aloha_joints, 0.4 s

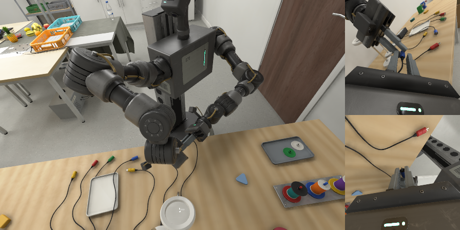R joints -26 131 11 103 -56 60 -137, 399 -434 82, -25 42 -87, -96 0 28, 13. L joints 73 -18 -88 79 -8 -8 -155, 397 -404 77, -1 -99 -10, -67 8 -74, 22. Torso joints 512. Camera 650 -630 630, -53 43 -73, 70 71 -9
[1.273, -0.316, -1.528, 1.378, -0.143, -0.148, -2.706, 0.20, -0.451, 2.294, 0.196, 1.803, -0.969, 1.044, -2.394, 0.12, 0.512]

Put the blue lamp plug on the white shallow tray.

[1.275, -0.300, -1.526, 1.403, -0.146, -0.157, -2.702, 0.24, -0.433, 2.284, 0.182, 1.808, -0.976, 1.033, -2.395, 0.00, 0.512]
